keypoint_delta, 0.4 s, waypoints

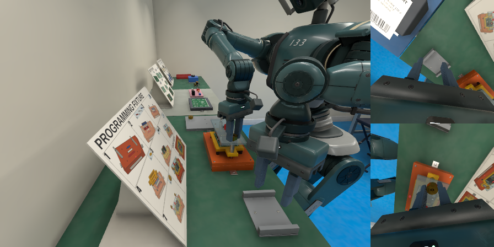R 153 277 515, 0 100 -1, -83 0 -55, 26. L 163 257 258, 0 100 0, -54 0 84, 45. Base. Camera 400, -1 41 91, 100 2 0

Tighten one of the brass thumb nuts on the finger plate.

R500502500492500522507499479 L500500500500500500500500500 B500500500
